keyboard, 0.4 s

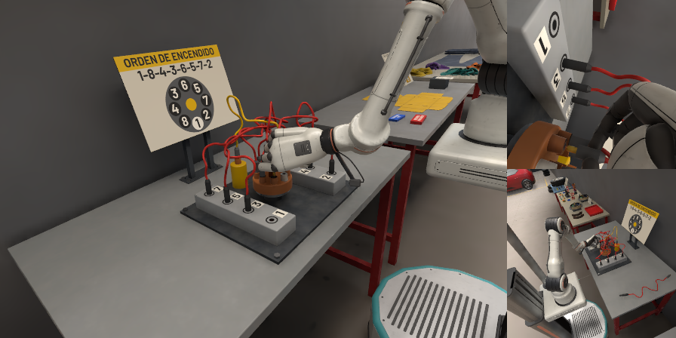R 26 365 807, -39 45 80, -91 -7 -40, 0, tips 25 51 153, 26 82 155, 9 64 89, -14 60 79, -31 59 72. Base. Camera 1328, -3 43 90, 100 7 0

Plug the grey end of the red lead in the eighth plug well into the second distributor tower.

> a1 f7 x1
